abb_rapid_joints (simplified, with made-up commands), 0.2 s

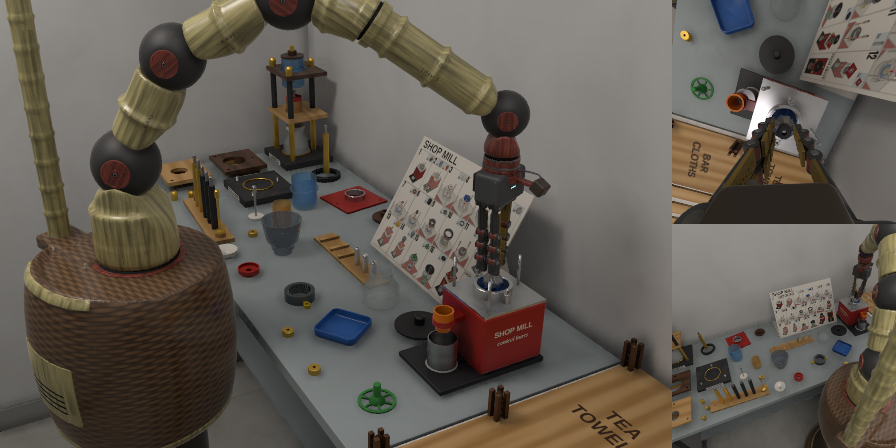R joints 52 29 24 71 0 56 -144, 452 -536 213, 0 0 -100, 100 3 0, 29. Torso joints 260. Camera -686 -1222 907, 65 62 -43, 69 -73 -2
MoveAbsJ [52.0,28.7,23.9,71.3,0.3,55.7,-143.6], v10, fine, tool0;
g_MoveTo 29.4;
Set_torso [260.3];

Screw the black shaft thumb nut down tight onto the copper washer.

MoveAbsJ [51.9,28.8,23.9,71.2,0.2,55.9,-165.2], v10, fine, tool0;
g_MoveTo 17.4;
